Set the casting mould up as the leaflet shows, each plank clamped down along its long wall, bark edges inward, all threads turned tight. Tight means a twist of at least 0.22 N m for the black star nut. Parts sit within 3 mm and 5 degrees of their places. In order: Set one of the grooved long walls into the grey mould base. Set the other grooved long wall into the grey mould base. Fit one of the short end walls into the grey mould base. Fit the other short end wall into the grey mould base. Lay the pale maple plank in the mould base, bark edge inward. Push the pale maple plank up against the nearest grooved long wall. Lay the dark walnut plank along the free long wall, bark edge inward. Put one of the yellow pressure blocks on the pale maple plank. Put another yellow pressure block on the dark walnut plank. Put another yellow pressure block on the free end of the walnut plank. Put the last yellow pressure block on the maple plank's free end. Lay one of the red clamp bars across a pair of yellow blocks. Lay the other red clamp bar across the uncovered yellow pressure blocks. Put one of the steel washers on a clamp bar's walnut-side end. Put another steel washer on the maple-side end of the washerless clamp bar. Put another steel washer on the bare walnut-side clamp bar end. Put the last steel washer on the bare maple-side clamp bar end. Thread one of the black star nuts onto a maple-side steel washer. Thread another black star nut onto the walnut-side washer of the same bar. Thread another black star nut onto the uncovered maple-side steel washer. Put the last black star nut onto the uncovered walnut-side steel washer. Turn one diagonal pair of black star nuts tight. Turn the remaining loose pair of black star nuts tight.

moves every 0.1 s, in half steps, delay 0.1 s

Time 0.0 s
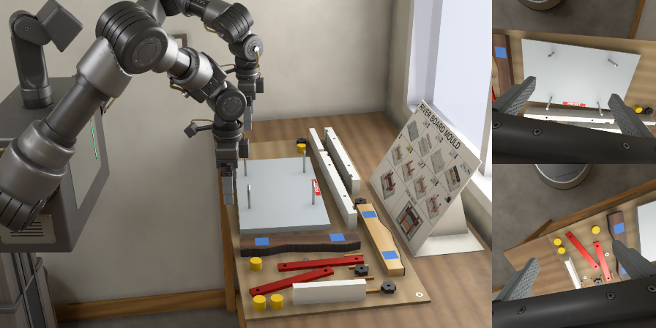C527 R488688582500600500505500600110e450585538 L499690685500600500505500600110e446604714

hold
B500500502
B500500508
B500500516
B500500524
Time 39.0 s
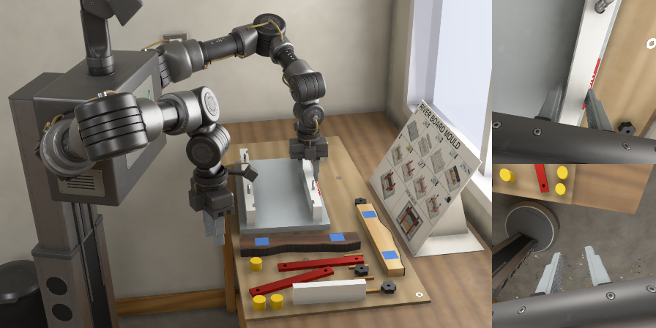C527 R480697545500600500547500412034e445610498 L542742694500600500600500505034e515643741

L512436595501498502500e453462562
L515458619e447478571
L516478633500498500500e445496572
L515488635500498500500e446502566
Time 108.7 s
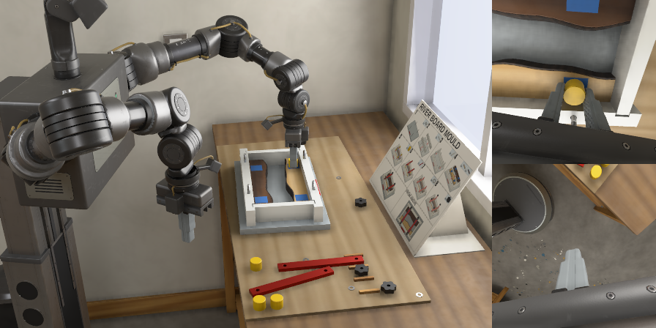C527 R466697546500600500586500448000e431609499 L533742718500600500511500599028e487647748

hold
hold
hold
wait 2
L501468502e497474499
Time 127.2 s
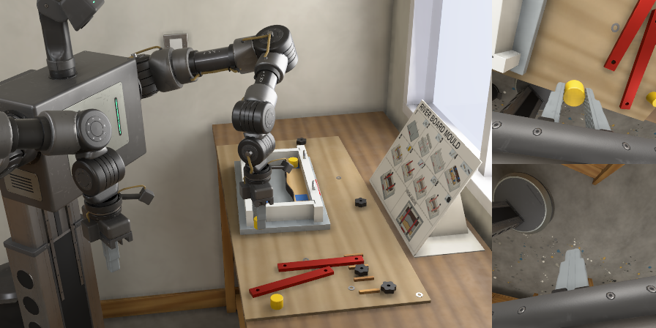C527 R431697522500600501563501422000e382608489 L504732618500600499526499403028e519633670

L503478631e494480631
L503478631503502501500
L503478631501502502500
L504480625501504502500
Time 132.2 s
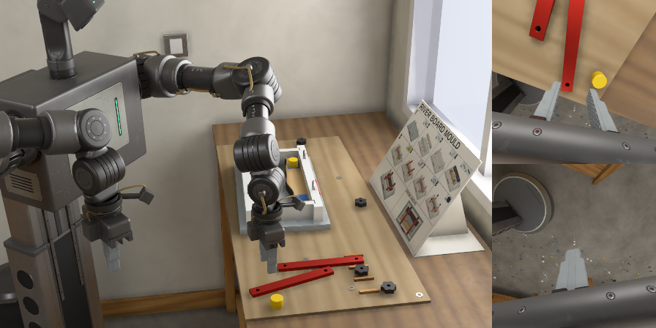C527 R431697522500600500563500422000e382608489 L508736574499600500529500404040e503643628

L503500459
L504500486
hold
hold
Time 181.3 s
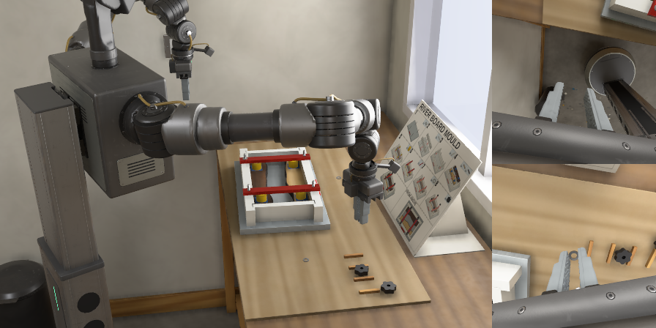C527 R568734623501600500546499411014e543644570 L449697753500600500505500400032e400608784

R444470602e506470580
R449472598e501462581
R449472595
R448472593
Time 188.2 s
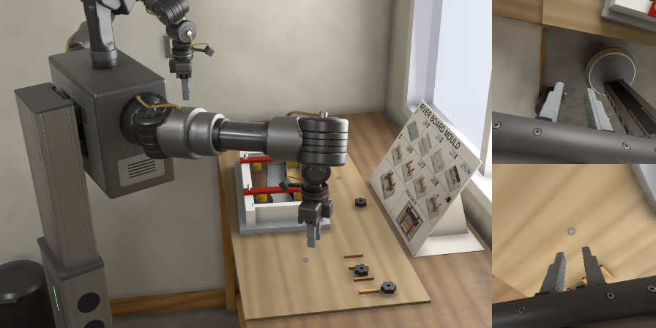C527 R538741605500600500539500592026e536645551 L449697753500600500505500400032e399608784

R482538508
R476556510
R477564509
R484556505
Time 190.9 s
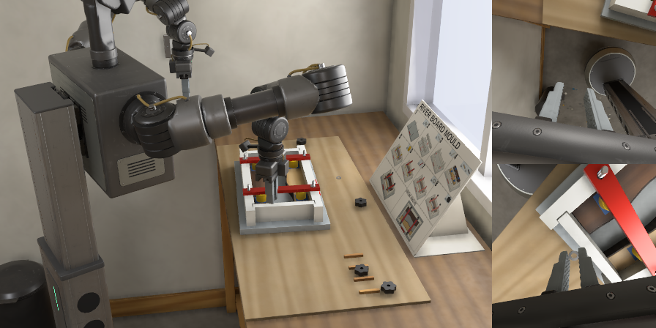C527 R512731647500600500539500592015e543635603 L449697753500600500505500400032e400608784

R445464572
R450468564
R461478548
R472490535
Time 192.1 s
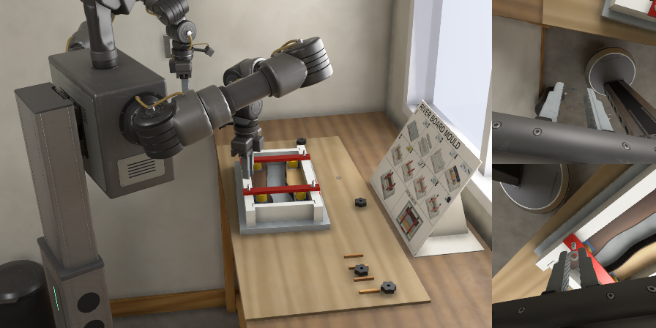C527 R497725666500600500539500592015e535629627 L449697753500600500505500400032e399608784

hold
R499508498
R499514498
R500518500
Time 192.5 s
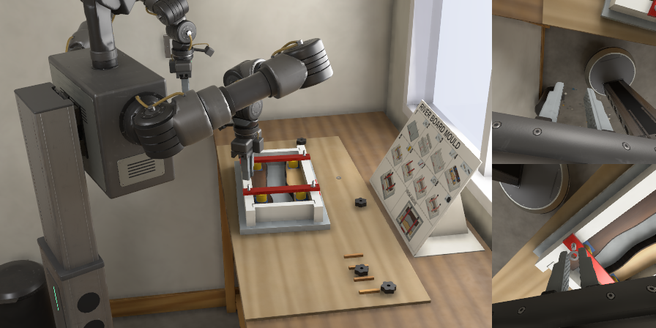C527 R497726666500600500539500592015e535630627 L449697753500600500505500400032e399608784

R502518499
R502520499
R500520500
R500518500
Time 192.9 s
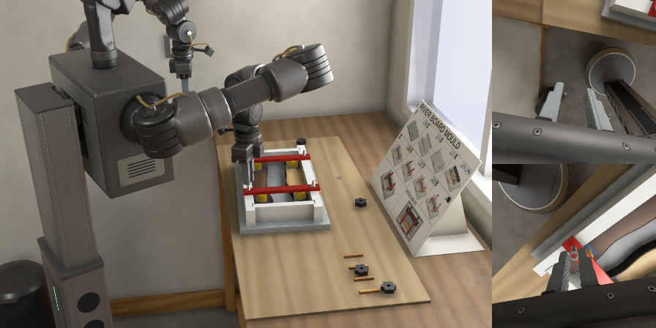C527 R497729666500600500539500592015e536633628 L449697753500600500505500400032e399608784

R500516500
hold
hold
hold
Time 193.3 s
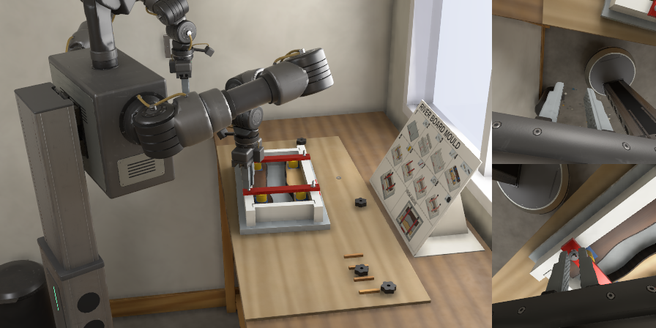C527 R497732666500600500539500592015e536636629 L449697753500600500505500400032e399608784

R500512500
R500522500
R500520500
hold
R499502498
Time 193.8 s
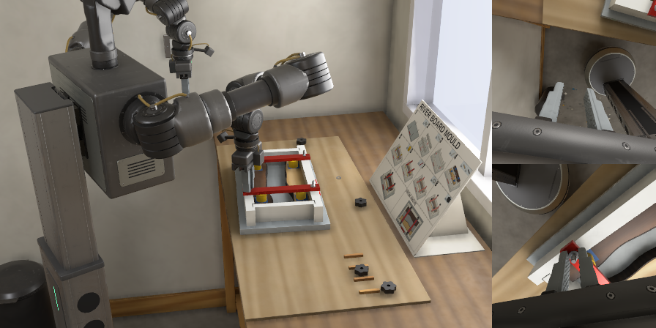C527 R497735666500600500539500592015e536638629 L449697753500600500505500400032e399608784

hold
hold
R500502500500500500510
R500502500500500500508
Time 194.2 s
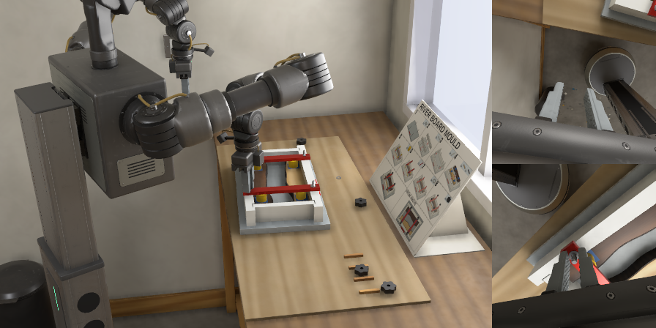C527 R497735666500600500539500592015e536639629 L449697753500600500505500400032e399608784

hold
hold
hold
hold
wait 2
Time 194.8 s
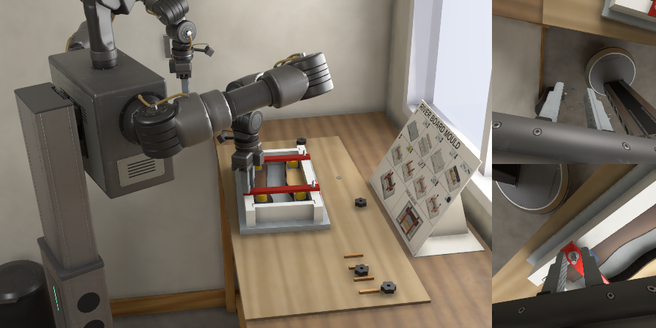C527 R497735666500600500539500592023e536639629 L449697753500600500505500400032e399608784

R502472499e495470496
R504442495
R520418474500510500500
R537418445500520500500
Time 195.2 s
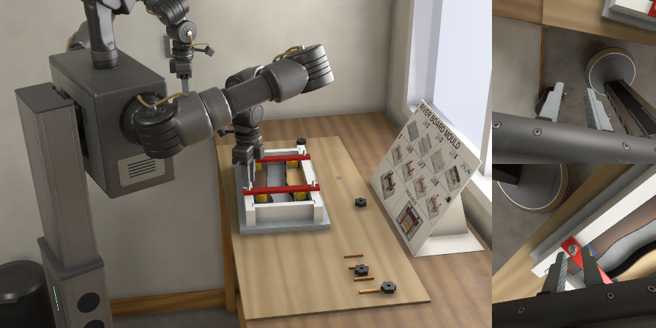C527 R498728666500600500540500592023e536633628 L449697753500600500505500400032e399608784

R555424424500528500500
R561430415500530500500
R566434412500532500500e504450365
R565434413500532500500e492452365
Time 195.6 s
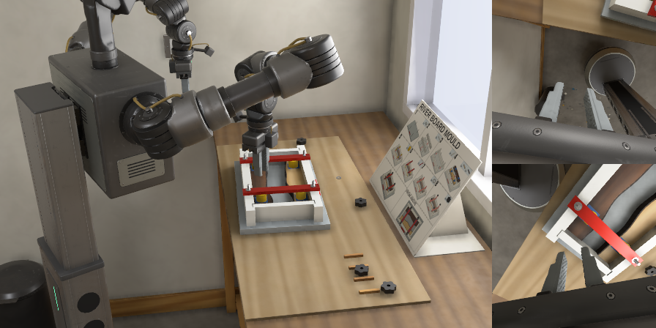C527 R508713651500600500556500583023e539622608 L449697753500600500505500400032e399609784

R563434414498532501500e479444366
R560436416498532501500e471454376
R551446428500526500500e472470398
R540460446499520498500e476480428
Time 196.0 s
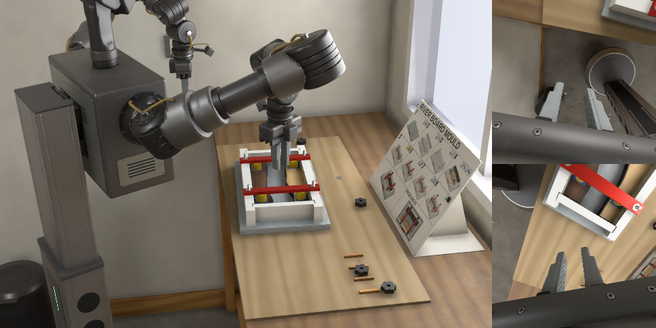C527 R520701635500600500573500569023e536612581 L449697753500600500505500400032e399608784

R524478470499512498500e483484464
hold
R501498502
hold
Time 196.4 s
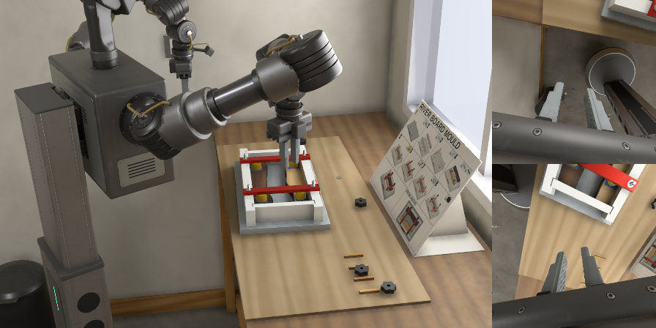C527 R525697629500600500577499563023e532609571 L449697753500600500505500400032e399608784

hold
B500500497
B500500489
B500500477
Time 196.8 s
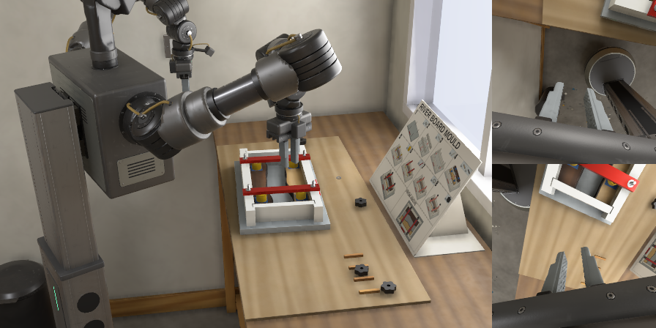C527 R524697629500600500578500563023e532609571 L450697753500600500505500400032e400608784

R501500497 B500500465
B500500454
L502498496 B500500444
L502498496500502500500 B500500436
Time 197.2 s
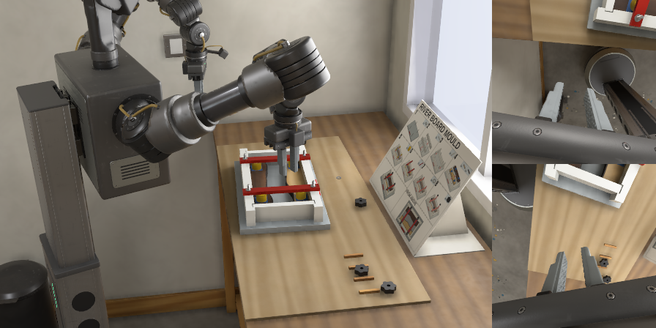C527 R523697618501600500583500556023e525609559 L460697748500600500496500400032e414608784

R499500498 B500500429
L501500497 B500500426
R499500498 B500500423
B500500420
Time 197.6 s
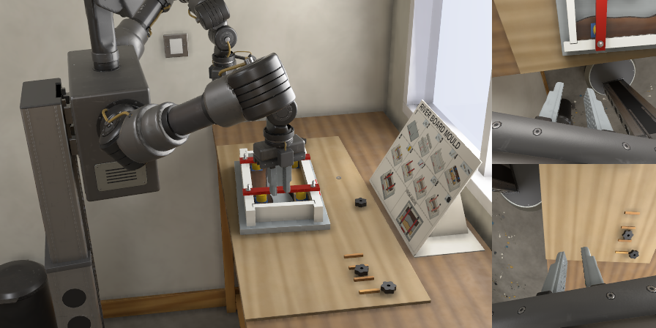C527 R515697590500600500594500535023e507609535 L484697731500600500472500404032e443608778

B500500421
B500500424
B500500429
B500500436
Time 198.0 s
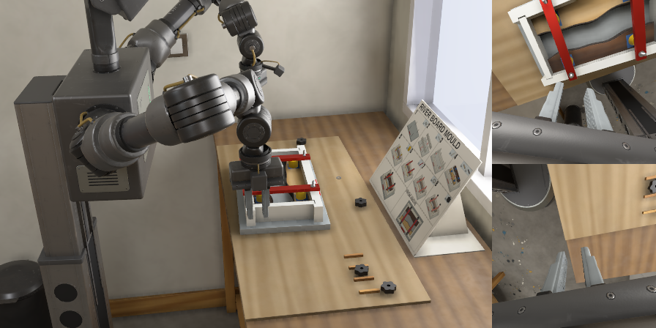C527 R501697565500600500599500513023e480609513 L504697710500600500451500413032e475608765

B500500443
L499500503 B500500452
R499500503 L499500503 B500500463
B500500475
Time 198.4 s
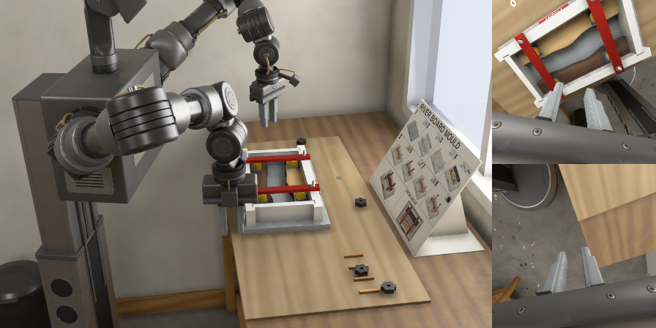C527 R488697550500600500600500497023e457609502 L514697693500600500437500422032e496608750

B500500488
R502498503 L499500505500498500500
hold
hold
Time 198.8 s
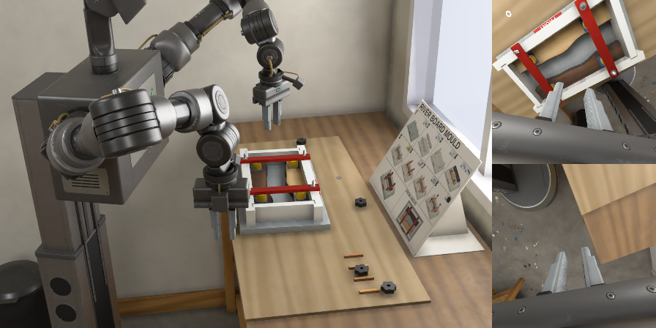C527 R486697547501600500600499493023e451609500 L515697689500600500435500424032e501608746

R500500500 L500500500
hold
hold
hold
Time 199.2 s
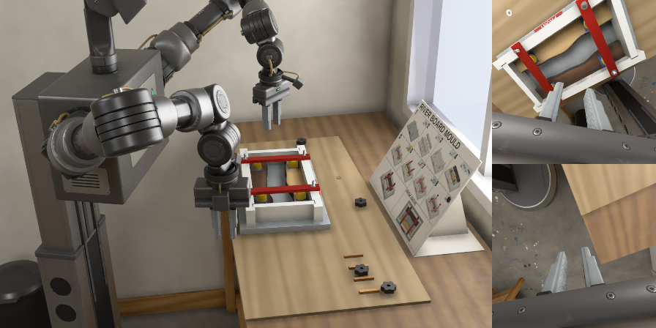C527 R486697547500600500600500493023e451609500 L515697689500600500436500424032e500608746

L504504502500500500494
L524520516500496500500
L548540530500492500500
L574562547500486500500
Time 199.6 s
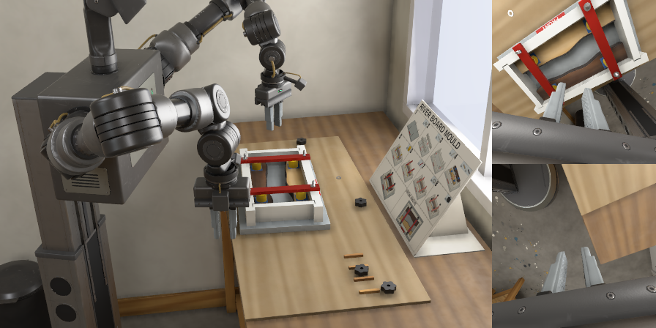C527 R486697548500600500600499493023e451609500 L518699691500600500437500422026e501610746

L589576557500484500500
L595584562500482500500
L598584563499482498500e520556507
L597580561501482497500e522556501
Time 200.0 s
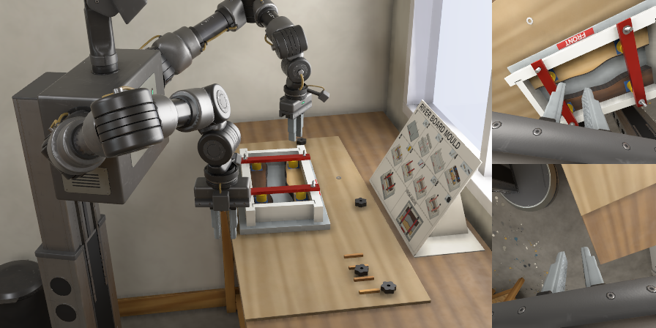C527 R486697548500600500600500493023e451609500 L535714702499600500446499416026e505621750

L597580561501482497500e524564497
L595586558501484497500e531580489
L591590556499484498500e530584484
L574578547499486498500
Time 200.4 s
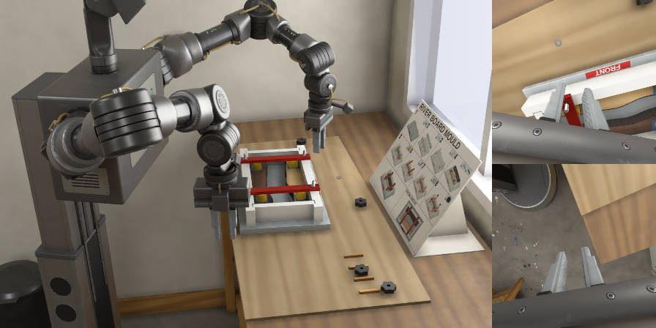C527 R486697547501600500600499493023e451609500 L552728712499600500455500411026e510634749

L556562536501490497500
L532532518
L512512505501498497500
hold
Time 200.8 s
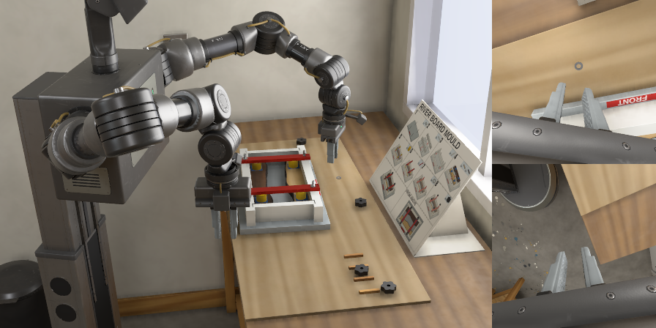C527 R486697548500600500600500493023e451609500 L563741720500600500461500408026e514644745

hold
hold
L510518494
L518536487
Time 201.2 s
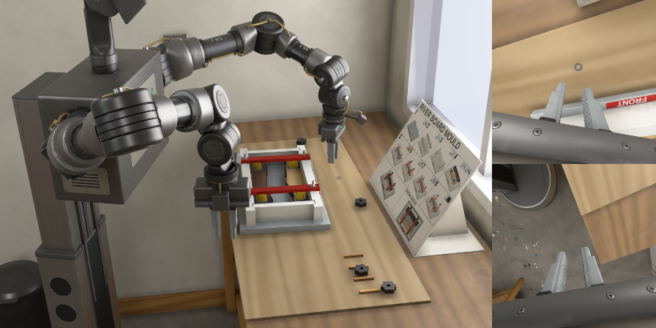C527 R486697548500600500600500493023e451609500 L564741720500600500461500408026e514644745

L523556484
L524562486
L516556491e514546476
L505540497e507536491
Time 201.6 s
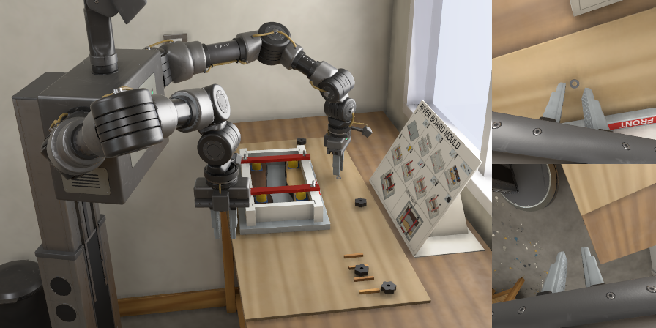C527 R486697547500600500600500493023e451609500 L568752717500600500461500408026e518651739

L498520501e501522502
L498506501
hold
hold
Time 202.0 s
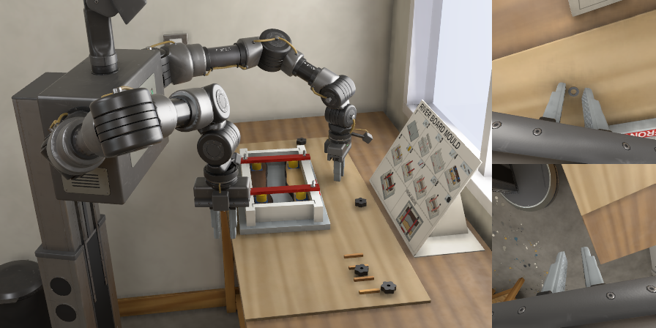C527 R486697548501600500600499493023e451609500 L568756717500600500461500408026e518656738

L500502500500500500474
hold
hold
hold
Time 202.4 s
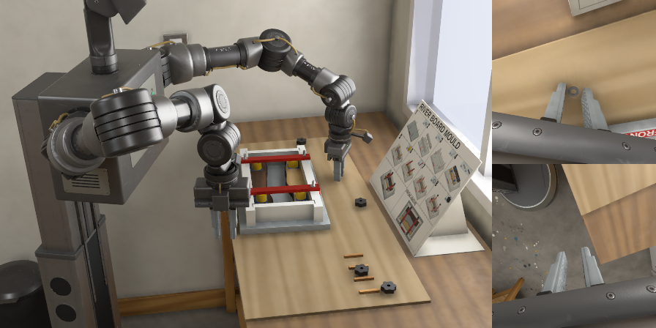C527 R486697548500600500600500493023e451609500 L568756717500600500461500408017e518656738

hold
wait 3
L496474500
L487446501
L462418502
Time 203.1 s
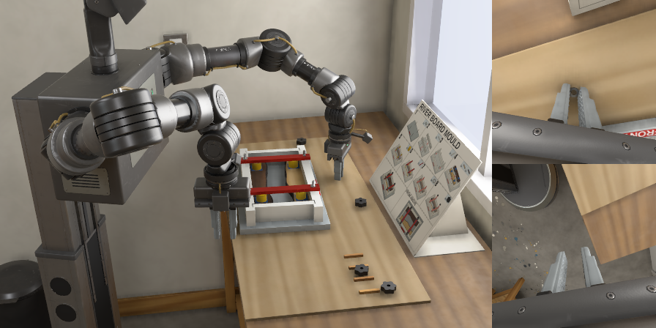C527 R486697548500600500600500493023e451609500 L568755717500600500461500408014e518655738

L435412504
L419408504
L414408504499500503500
L416412503e451448555
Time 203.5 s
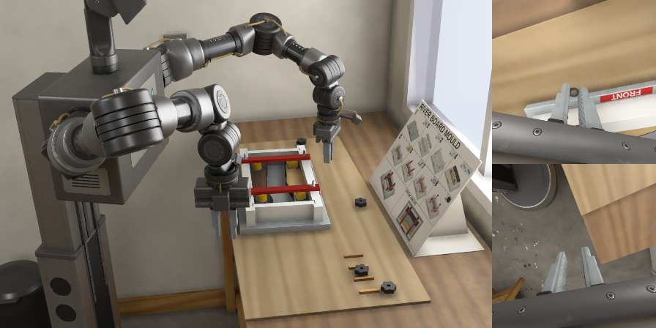C527 R486697548500600500600500493023e451609500 L557738718501600500461500408014e511645750

L423422504e454442544
L441448502e466458529
L463476501e481480516
L484498500
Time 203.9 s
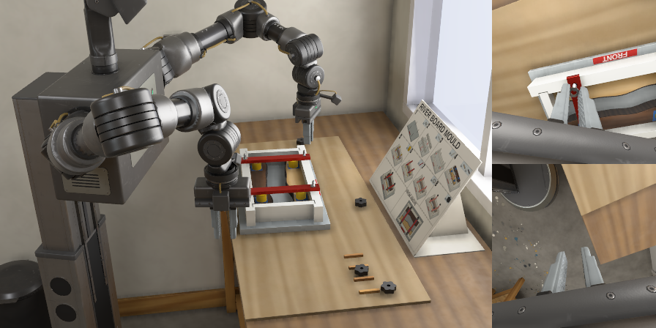C527 R486697548500600500600500493023e451609500 L543723718501600500461500408014e502635759

L496508500
L500510500
L500510500
L500508500
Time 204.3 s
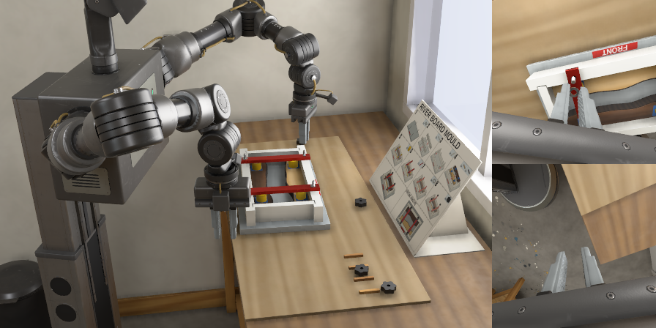C527 R486697548500600500600500493023e451609500 L541724718500600500461500408014e501635760

L500508500
hold
hold
hold
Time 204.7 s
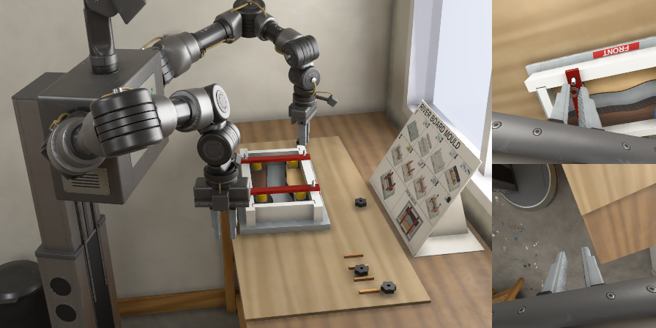C527 R486697548500600500600500493023e451609500 L541725718500600500461500408014e502636760

hold
L502506499
L502514499
L502520499
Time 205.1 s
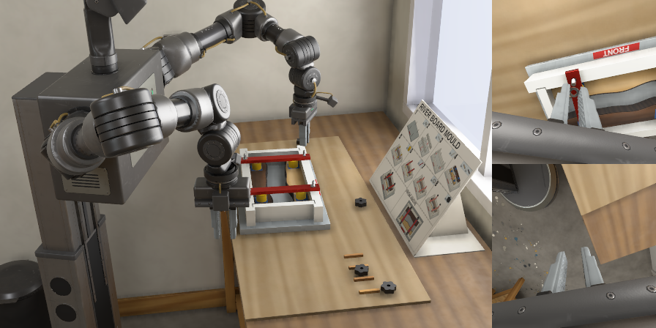C527 R486697548500600500600500493023e451609500 L541725718500600500461500408014e502636760

L502520499
L500518500
L500518500
L500518500
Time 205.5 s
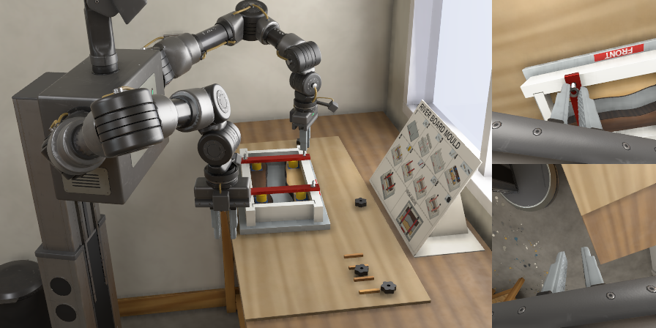C527 R486697548500600500600500493023e451609500 L541730718500600500461500408014e503638759

L500516500
L500510500
hold
hold
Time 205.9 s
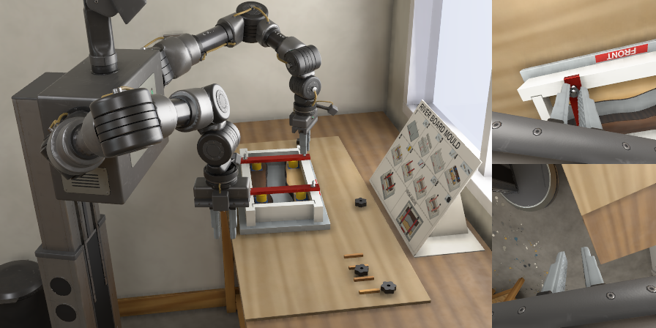C527 R486697548500600500600500493023e451609500 L541732718500600500461500408014e503639759

hold
hold
L499512498
L499522498
L500520500
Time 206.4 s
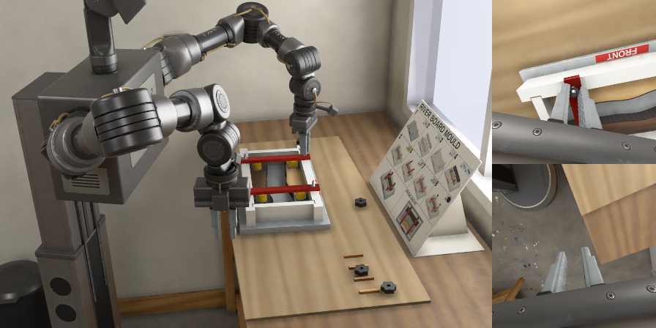C527 R486697548500600500600500493023e451609500 L541733718500600500461500408014e503640759

L502510499
hold
hold
hold
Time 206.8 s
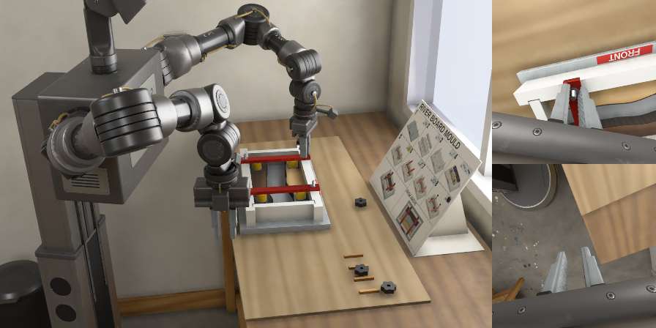C527 R486697548500600500600500493023e451609500 L541735718500600500461500408014e504641759

L500502500500500500510
L500502500500500500509
hold
hold
L500502500
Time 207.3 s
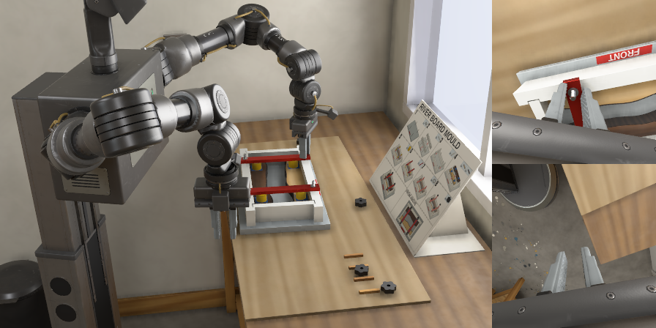C527 R486697548500600500600500493023e451609500 L541735718500600500461500408023e504641759

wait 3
L500470500
L505444492500496500500
L528450460500480500500
L552480423500462500519e552482427
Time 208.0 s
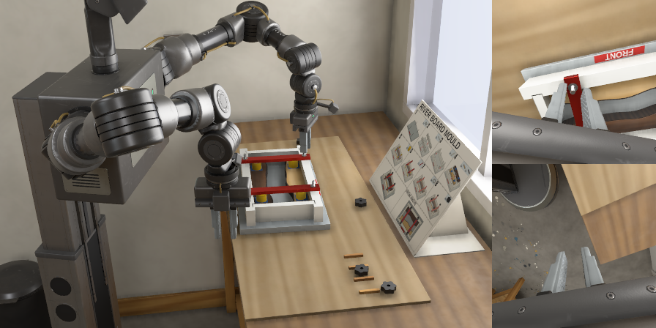C527 R486697548500600500600500493023e451609500 L542729717500600500463500407023e503639759

L568510399500452500500
L577524390500448500500
L575532391500446500500
L574530394500446500500
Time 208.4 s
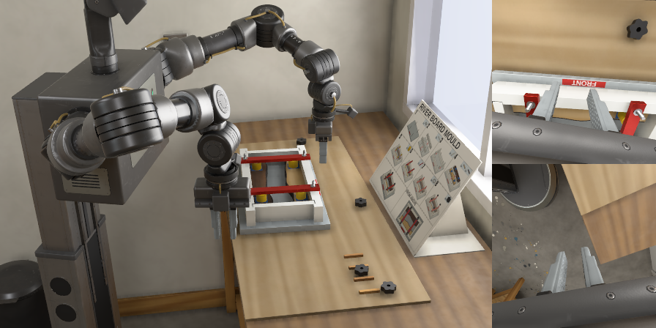C527 R486697547500600500600500493023e451609500 L555731698500600500495500400042e515638742

L572530395499446498500
L572528397501448497500
L562526412501456497500
L548520432502466499500
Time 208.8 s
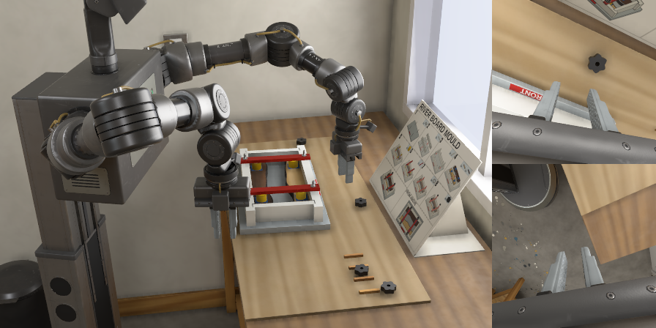C527 R486697548501600500600499493023e451609500 L569736677500600500531500405042e525645717

L527510463500480500500
hold
L501498502
hold
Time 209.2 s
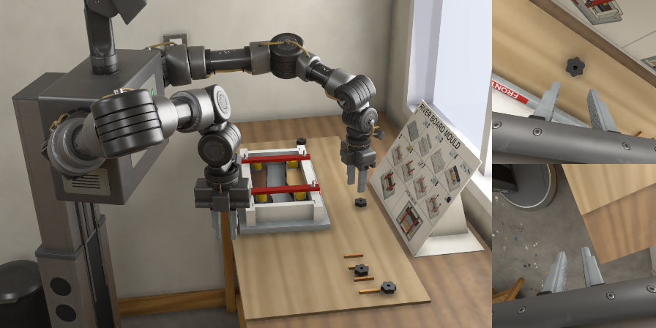C527 R486697547500600500600500493023e451609500 L574738670499600500542500409042e527649703

hold
L513520506
L522540513501502497500
L523564515
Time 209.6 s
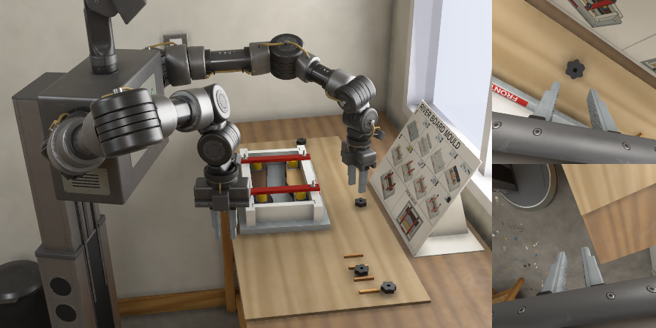C527 R486697547500600500600500493023e451609500 L576741671500600500542500409042e527650703

L519568512
L509562507
L504544502
L500522500
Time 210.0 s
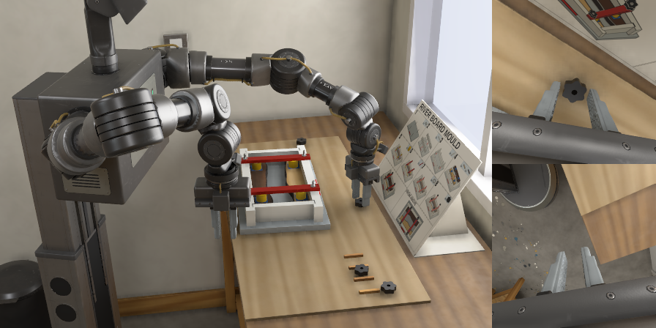C527 R486697548500600500600500493023e451609500 L579753673500600500541500409042e527659699

hold
hold
L500500500500500500460
L500500500500500500460
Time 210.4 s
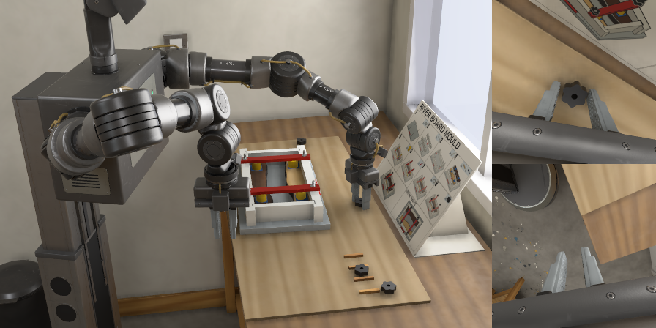C527 R486697548500600500600500493023e451609500 L579755673501600500541500409042e527661698

L499500498500500500460
L500498500500500500469
hold
hold
L498500501
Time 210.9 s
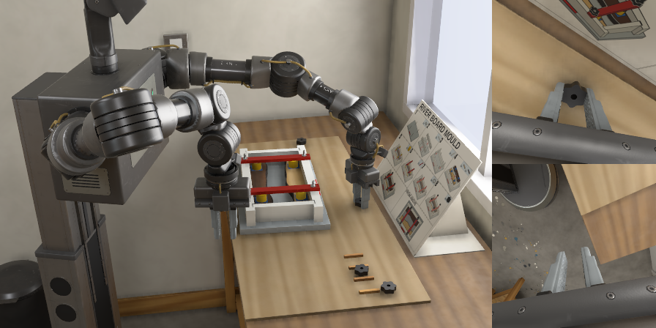C527 R486697548500600500600500493023e451609500 L579755673501600500541500409030e527661698

hold
hold
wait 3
L496474505498492501500
L491450512498476501500
